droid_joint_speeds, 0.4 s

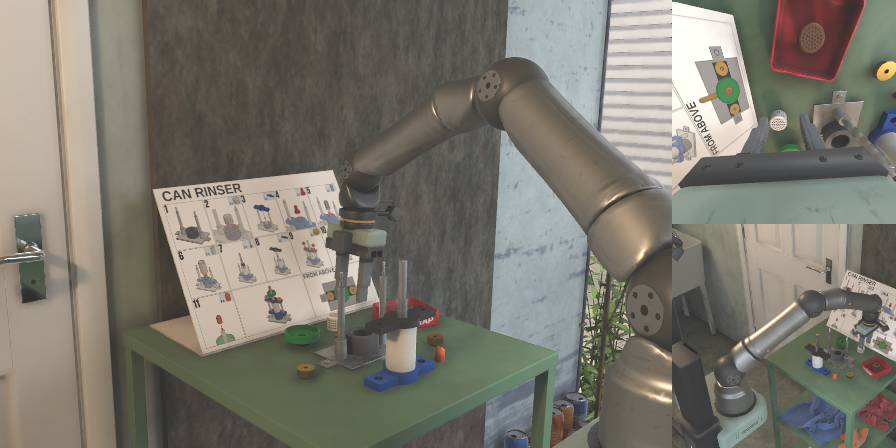R joints 25 53 19 68 -11 62 -98, 671 -147 69, 0 10 -99, -100 0 0, 44. Torso joints 533. Camera -201 701 450, 72 -67 -20, -68 -73 1

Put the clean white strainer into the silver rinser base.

[-0.10, 0.08, -0.01, -0.06, -0.01, -0.03, 0.09, 0.60, 0.000]
